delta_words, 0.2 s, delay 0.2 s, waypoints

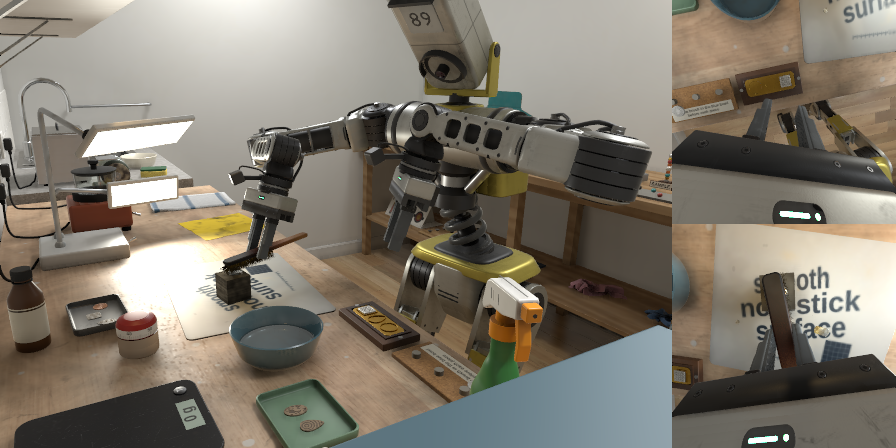R -159 359 1013, -25 93 -26, -73 0 68, 24. L 100 291 881, -29 96 -2, -8 0 100, 34. Base. Camera 1324, 0 29 96, 100 0 0

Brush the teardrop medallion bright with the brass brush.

R left 50 near 54 tipaway 0 close 24 L right 0 B500500500
